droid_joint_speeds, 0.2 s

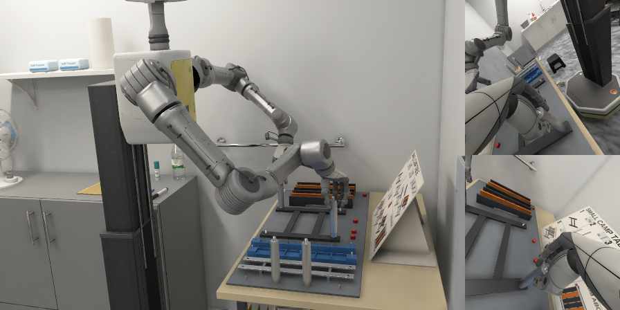R joints 39 14 -58 94 30 -63 17, 581 96 140, 0 -1 -100, 58 81 -1, 20, tips 15 30 134, 26 65 135, 6 67 135, -11 62 131. L joints 19 84 -53 120 108 -46 -77, 372 377 140, 0 0 -100, 10 100 0, 20, tips 15 -31 133, 25 -66 135, 6 -68 135, -11 -62 132. Torso joints 905. Base. Camera 577 -1435 687, -21 95 -23, 98 20 -6

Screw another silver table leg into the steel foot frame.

[-0.01, 0.00, 0.00, 0.02, -0.02, -0.01, 0.01, 0.78, -0.002, -0.014, 0.002, 0.002, 0.011, -0.001, 0.000, 0.017, 0.001, 0.000, 0.009, 0.000, 0.00, 0.01, 0.00, 0.01, -0.01, 0.01, 0.01, 0.78, -0.002, 0.016, 0.001, 0.002, -0.016, 0.002, 0.000, -0.017, 0.001, 0.000, -0.009, 0.000, 0.001, 0.000, 0.000, 0.00]
